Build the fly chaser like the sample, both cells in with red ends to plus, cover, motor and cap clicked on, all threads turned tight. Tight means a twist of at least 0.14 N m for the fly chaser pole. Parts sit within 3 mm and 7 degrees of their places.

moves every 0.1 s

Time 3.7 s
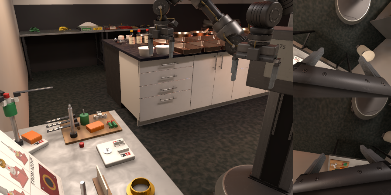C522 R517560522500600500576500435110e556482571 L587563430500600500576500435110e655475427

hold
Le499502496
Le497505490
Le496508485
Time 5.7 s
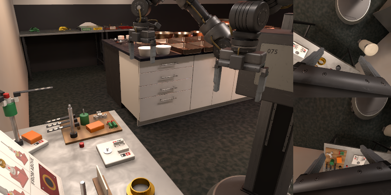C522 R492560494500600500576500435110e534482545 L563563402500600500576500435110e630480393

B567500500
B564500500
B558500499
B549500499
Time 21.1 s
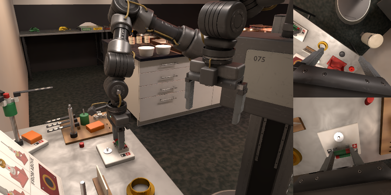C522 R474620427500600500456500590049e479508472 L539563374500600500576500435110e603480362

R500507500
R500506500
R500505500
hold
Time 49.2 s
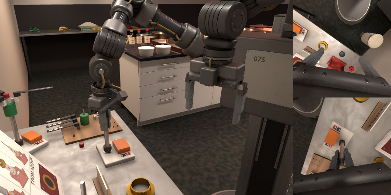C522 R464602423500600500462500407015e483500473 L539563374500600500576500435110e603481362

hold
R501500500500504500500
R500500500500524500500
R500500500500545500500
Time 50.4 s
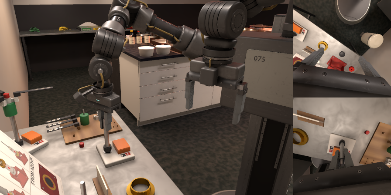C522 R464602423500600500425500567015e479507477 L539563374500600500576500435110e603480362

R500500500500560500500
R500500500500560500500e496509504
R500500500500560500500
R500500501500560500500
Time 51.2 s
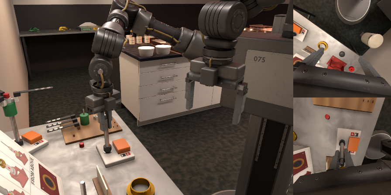C522 R464602422500600500577500564015e478510479 L539563374500600500576500435110e603481362

R500500501500559500500
R500500501500560500500
R500500501500560500500
R500500501500559500500e501497498
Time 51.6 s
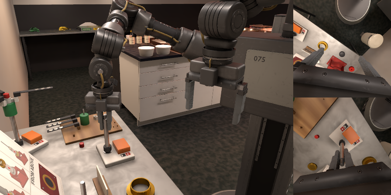C522 R464602422500600500599500485015e477511479 L539563374500600500576500435110e603480362

R500500501500560500500
R501500501500560500500
R501500500500559500500
R501500500500556500500
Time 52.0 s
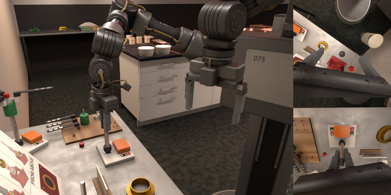C522 R464602422500600500554500416015e477511479 L538563374500600500576500435110e603480362

R501500500500537500500
hold
R501500500500502500500
hold
R501500501500500500511
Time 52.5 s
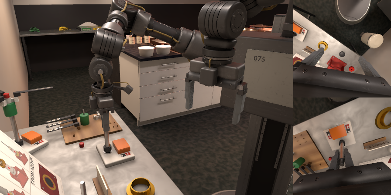C522 R464602423500600500534500406015e477512479 L539563374500600500576500435110e603480362

hold
hold
hold
R500499500500496500500
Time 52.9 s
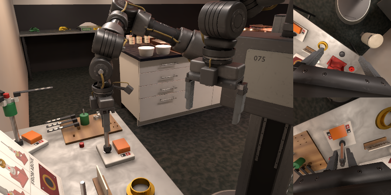C522 R464602423500600500534500406026e477512479 L539563374500600500576500435110e603480362

R500499499500476500500
R500499499500454500500
R500500500500443500500
R500500500500441500500
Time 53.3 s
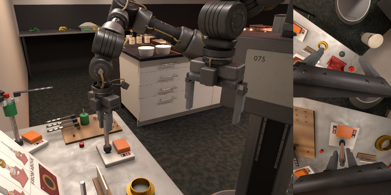C522 R464602423500600500577500436026e478509478 L539563374500600500576500435110e603480362

R500500500500440500500
R500500500500439500500
R500499500500440500500e503494498
R501499500500441500500
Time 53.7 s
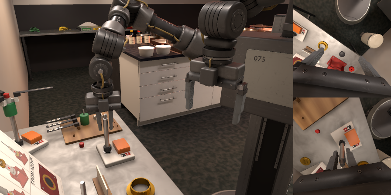C522 R464602423500600500599500517026e479506477 L539563374500600500576500435110e603480362

R501500500500441500500
R500500500500441500500
R500500500500440500500
R500499500500441500500
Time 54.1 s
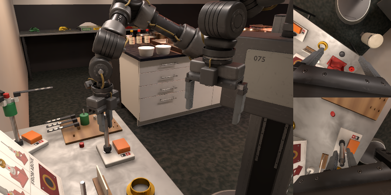C522 R464602423500600500543500590026e481503475 L539563374500600500576500435110e603480362

R500499500500440500500e504494497
R500500500499440500500
R500500500500440500500e502497499
R500500500500440500500e500499499
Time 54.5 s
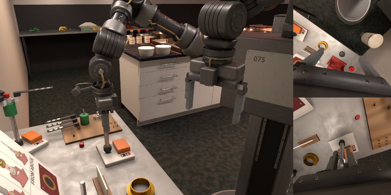C522 R464602423501600500471500596026e483501474 L539563374500600500576500435110e603481362

R500500500500440500500
R500500500500440500500e500500500
R501499500500440500500e499501501
R500500500500441500500
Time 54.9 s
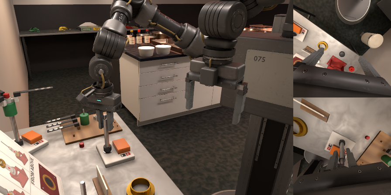C522 R464602423500600501408500540026e482501474 L539563374500600500576500435110e603480362

R500500500500441500500e500500501
R500500500500440500500
R500500500500440500500e499502502
R500499500500441500500e499502502
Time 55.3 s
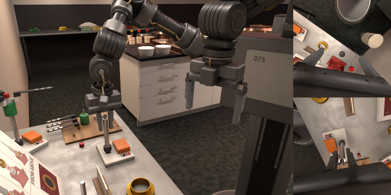C522 R464602423500600501409500458026e483500473 L539563374500600500576500435110e603480362

R501500500500440499500
R501500500500443499500
R500499500500463500500
hold
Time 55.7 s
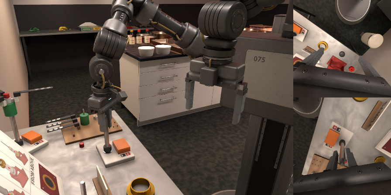C522 R464602423500600500462500408026e484499473 L539563374500600500576500435110e603481362

R500500500500498500500
hold
R500500500500500500474
hold
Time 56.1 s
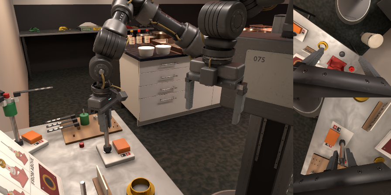C522 R464602423500600500462500407018e484499473 L539563374500600500576500435110e603481362

hold
hold
R501500500500504500500
R501500500500524500500e496505503
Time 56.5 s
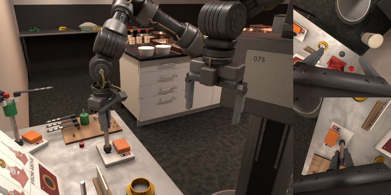C522 R464602423500600500461500408015e484499473 L539563374500600500576500435110e603481362

R501500499500545500500
R500500499500557500500
R500500499500561500500
R500500499500560500500e494511506
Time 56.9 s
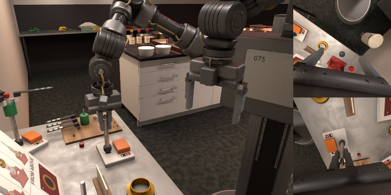C522 R464602423500600500406500467015e482501474 L539563374500600500576500435110e603480362

R500500500500559500500
R500500500500560500500
R500500500500561500500
R500500500500560500500e496509504
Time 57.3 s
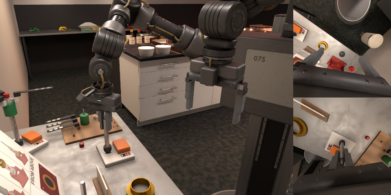C522 R464602423500600500413500550015e480505477 L539563374500600500576500435110e603480362

R499500500500560500500
R499500500500560500500
R499500500500560500500e496509504
R499500500500560500500
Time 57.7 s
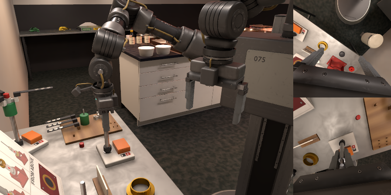C522 R464602423500600500480500598015e478509478 L539563374500600500576500435110e603481362

R499500500500560500500
R499500500500560500500
R499500500500560500500e500500501
R500500501500561500500
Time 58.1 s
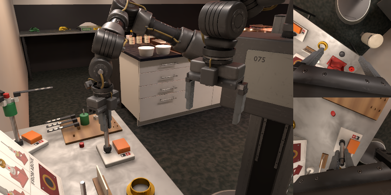C522 R464602422500600500561500579015e478510479 L539563374500600500576500435110e603481362

R500500501500560500500
R500500501500560500500e500499500
R500500501500559500500
R500500501500559500500
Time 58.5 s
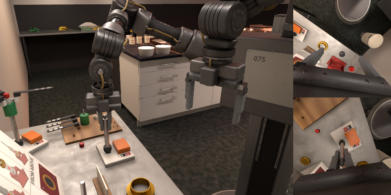C522 R464602422500600500600500506015e478510479 L539563374500600500576500435110e603480362

R500500501500560500500
R500500501500560500500e501498498
R501500501500560500500
R501500501500561500500
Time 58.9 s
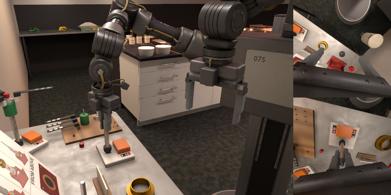C522 R464602422500600500577500436015e478510479 L539563374500600500576500435110e603480362

R501500500500555500500
R501500500500535500500
R501500500500514500500
hold
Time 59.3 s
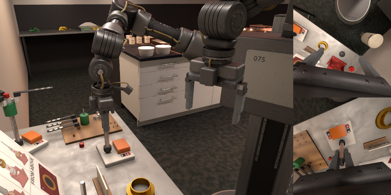C522 R464602422500600500534500406015e477512479 L539563374500600500576500435110e603480362

hold
R501500500500500500511
hold
hold
hold
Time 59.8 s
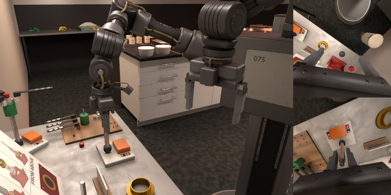C522 R464602423500600500533500406026e477512479 L539563374500600500576500435110e603480362

R500499500500495500500
R500499500500476500500
R500500500500455500500
R500500500500444500500
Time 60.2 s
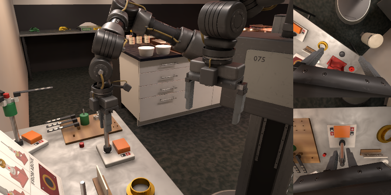C522 R464602423500600500569500428026e478510479 L539563374500600500576500435110e603480362

R500499500500442500500e502495499
R500499500500441500500
R500500500500441500500
R500500500500441500500
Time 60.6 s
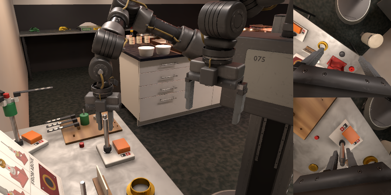C522 R464602423500600500600500503026e479508478 L539563374500600500576500435110e603480362

R501500500500441500500
R501500500500442500500e503495498
R500499500500442500500
R500499500500441500500
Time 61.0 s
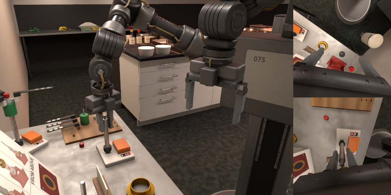C522 R464602423500600500565500576026e480505476 L539563374500600500576500435110e603481362

R500499500499441500500
R501500500500441500500
R500500500500441501500
R500500500500441500500e503494496
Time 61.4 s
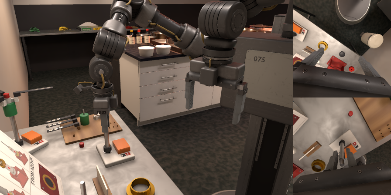C522 R464602423500600500487500599026e482501474 L539563374500600500576500435110e603481362

R500500500500441500500
R500500500500441500500e499501501
R500500500500441500500
R500500500500442500500e499502502
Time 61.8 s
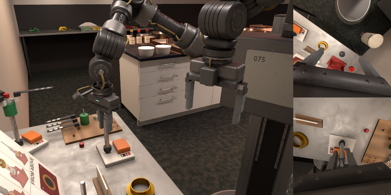C522 R464602423500600501417500556026e483500473 L539563374500600500576500435110e603480362

R500499500500442500500e499501501
R501500500500441500500
R500500500500441500500e500500500
R500500500500442500500
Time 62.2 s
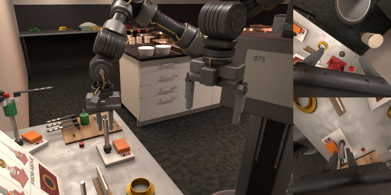C522 R464602423500600500403500476026e483500473 L539563374500600500576500435110e603480362

R500500500500441499500e500500501
R500499500500442500500e499502502
R500499500500446500500
R500500500500464500500
